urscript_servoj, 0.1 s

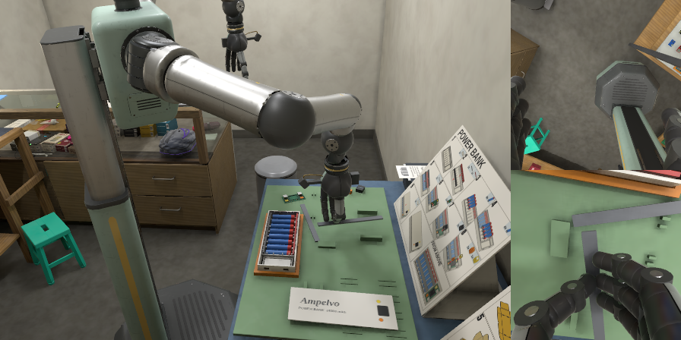R joints 74 64 -94 106 -74 -12 56, 455 -357 69, 1 0 -100, 26 97 0, 0, tips 0 -8 144, 23 6 147, 0 6 146, -23 6 147. L joints -28 133 30 130 -61 25 -112, 415 298 302, 0 0 -100, 0 -100 0, 126, tips 0 76 145, 23 -74 147, 0 -74 147, -23 -74 147. Torso joints 796. Base. Camera 0 -1123 735, 26 83 -50, 94 -34 -7
servoj([1.2965, 1.1132, -1.6402, 1.8494, -1.2897, -0.2133, 0.9694]) # right
rq_move(255) # right
set_thumb([0.000, -0.008, 0.144]) # right
set_index([0.023, 0.006, 0.147]) # right
set_middle([0.000, 0.006, 0.146]) # right
set_ring([-0.023, 0.006, 0.147]) # right
servoj([-0.4805, 2.3162, 0.5247, 2.2639, -1.0634, 0.4281, -1.9632]) # left
rq_move(0) # left
set_thumb([0.000, 0.076, 0.145]) # left
set_index([0.023, -0.074, 0.147]) # left
set_middle([0.000, -0.074, 0.147]) # left
set_ring([-0.023, -0.074, 0.147]) # left
set_torso([0.796])
set_base([0.000, 0.000, 0.0000])

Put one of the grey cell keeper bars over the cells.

servoj([1.3056, 1.1903, -1.6678, 1.9783, -1.2841, -0.2302, 0.6791]) # right
set_thumb([0.000, 0.003, 0.139]) # right
set_index([0.023, 0.000, 0.144]) # right
set_middle([0.000, 0.000, 0.143]) # right
set_ring([-0.023, 0.000, 0.144]) # right
servoj([-0.4805, 2.3167, 0.5249, 2.2627, -1.0635, 0.4289, -1.9639]) # left
